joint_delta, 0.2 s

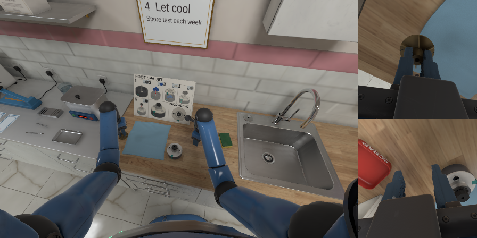R joints -12 16 99 0 -113 136, 519 -126 122, 4 1 -100, -83 56 -2, 44. L joints 12 29 73 0 -102 0, 598 323 93, 0 0 -100, 20 -98 0, 17. Torso joints 830. Base. Camera 106 -4 840, 62 -2 -78, -4 -100 0

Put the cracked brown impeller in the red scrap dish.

R517498503497498494500 L501521463500516499483 B500500500
